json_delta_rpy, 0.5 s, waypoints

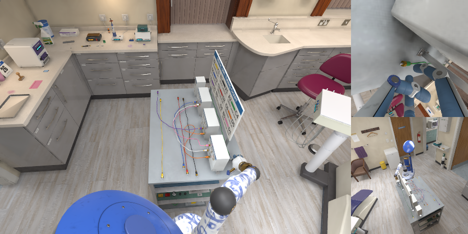R 611 23 938, 55 43 -71, 55 46 70, 26, tips 0 28 102, 15 9 147, -15 8 147. Base. Camera -52 70 1968, 56 34 -75, 54 -84 2

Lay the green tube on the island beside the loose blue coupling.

{"arm": {"position": {"x": 3.5, "y": 5.5, "z": -33.6}, "rotation": {"roll": 0.0, "pitch": -0.1, "yaw": -0.2}, "thumb": {"thumb_x": 0.0, "thumb_y": -0.1, "thumb_z": 0.1}, "index": {"index_x": 0.7, "index_y": 0.1, "index_z": -0.2}, "middle": {"middle_x": -0.6, "middle_y": -0.3, "middle_z": -0.8}}}
